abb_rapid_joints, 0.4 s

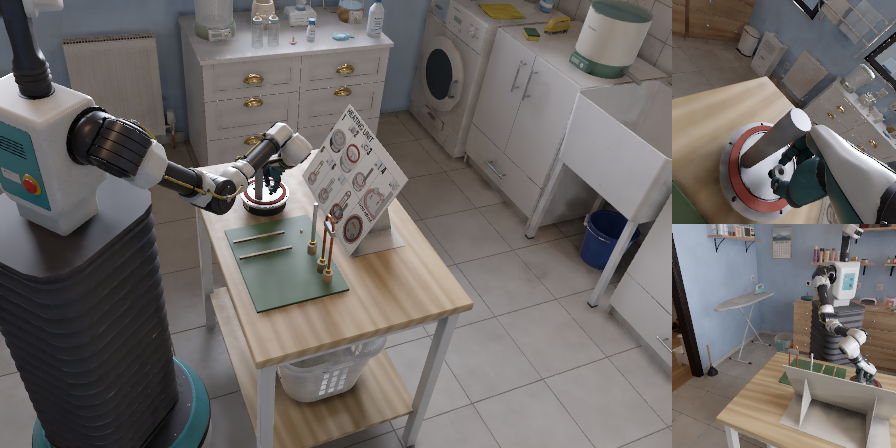R joints 38 9 62 41 -85 -67, 574 -214 72, 0 0 -100, 44 90 0, 8, tips 16 30 124, 16 62 125, 6 45 63, -10 42 56, -22 42 51. Torso joints 428. Base. Camera -731 -965 1233, 70 28 -65, 44 -89 9
MoveAbsJ [37.9,9.1,61.8,41.2,-84.9,-66.6], vmax, fine, tool0;
g_MoveTo 8.2;
Set_thumb [15.5,30.0,124.3];
Set_index [15.9,61.6,125.3];
Set_middle [6.4,45.0,62.6];
Set_ring [-10.0,42.5,56.1];
Set_little [-21.8,41.6,50.8];
Set_torso [428.5];
Set_base [0.0,0.0,0.0];

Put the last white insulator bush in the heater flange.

MoveAbsJ [37.6,9.1,62.2,41.2,-84.9,-66.6], vmax, fine, tool0;
g_MoveTo 0.0;
Set_thumb [16.1,40.6,121.4];
Set_index [17.4,50.6,122.0];
Set_middle [6.4,45.0,62.5];
Set_ring [-10.2,42.7,56.0];
Set_little [-21.4,41.6,50.7];
